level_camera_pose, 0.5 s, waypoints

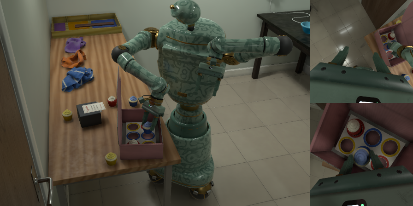R -22 995 1280, -27 92 -28, -70 1 71, 49. L 240 779 1260, -24 86 -44, -88 0 47, 74. Base. Camera 1083, 1 56 83, 100 -1 0
R494749570473592472430501571049 L560695565476586456412500547074 B500500500

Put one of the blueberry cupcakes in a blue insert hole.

R494759570472592472430501571048
